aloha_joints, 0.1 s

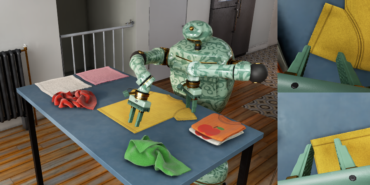R joints 124 3 -107 52 -115 91 -142, 742 -60 844, 33 -10 -94, -28 -96 1, 40. L joints 132 34 -99 121 -105 100 17, 464 106 854, 1 -1 -100, -60 -80 0, 50. Torso joints 119. Base. Camera 1796 669 1553, -76 -51 -40, -56 83 0
[2.298, 0.588, -1.730, 2.107, -1.838, 1.747, 0.302, 0.45, 2.161, 0.046, -1.876, 0.904, -2.007, 1.594, -2.475, 0.36, 0.119, 0.000, 0.000, 0.000]

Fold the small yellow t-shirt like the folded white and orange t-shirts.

[2.242, 0.589, -1.757, 2.128, -1.890, 1.700, 0.345, 0.45, 2.128, 0.051, -1.881, 0.913, -2.018, 1.561, -2.449, 0.36, 0.119, 0.000, 0.000, 0.000]
